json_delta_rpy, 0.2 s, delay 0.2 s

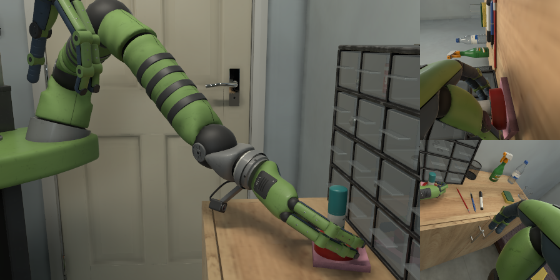R 680 -145 260, 0 0 -100, 100 0 0, 118, tips 15 -28 141, 23 110 144, 6 110 144. L 955 134 27, 71 51 -48, -65 74 -17, 81, tips 15 7 144, 23 -89 144, 6 -89 144. Camera 1189 -416 309, -65 72 -23, 74 67 0

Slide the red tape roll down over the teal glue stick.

{"left": {"position": {"x": -18.0, "y": -25.6, "z": 22.0}, "grip": 0.76}}
